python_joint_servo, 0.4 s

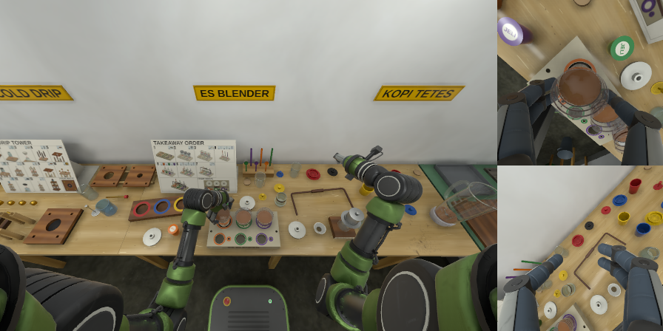R joints 29 3 139 43 -86 109, 525 -365 364, 63 -25 -73, -60 -76 -25, 52, tips 0 -35 145, 12 34 146, -12 34 146. L joints -10 -8 119 22 -78 147, 446 116 127, 0 1 -100, 71 -70 0, 65, tips 0 42 145, 12 -40 147, -12 -40 146. Torso joints 676. Base. Head 0 52. Camera 108 -1 896, 62 0 -78, 0 -100 0
right.servo_j([0.499, 0.046, 2.429, 0.746, -1.501, 1.908])
right.gripper.move(0.052)
right.move_thumb(0.000, -0.035, 0.145)
right.move_index(0.012, 0.034, 0.146)
right.move_middle(-0.012, 0.034, 0.146)
left.servo_j([-0.175, -0.138, 2.079, 0.380, -1.354, 2.563])
left.gripper.move(0.065)
left.move_thumb(0.000, 0.042, 0.145)
left.move_index(0.012, -0.040, 0.147)
left.move_middle(-0.012, -0.040, 0.146)
torso.move(0.676)
base.move(0.000, 0.000, 0.000)
head.move(-0.001, 0.901)

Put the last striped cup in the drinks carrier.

right.move_thumb(0.000, -0.034, 0.145)
right.move_index(0.012, 0.034, 0.147)
right.move_middle(-0.012, 0.034, 0.147)
left.servo_j([-0.173, -0.153, 2.017, 0.390, -1.282, 2.531])
left.gripper.move(0.051)
left.move_thumb(0.000, 0.033, 0.144)
left.move_index(0.012, -0.033, 0.146)
left.move_middle(-0.012, -0.032, 0.145)
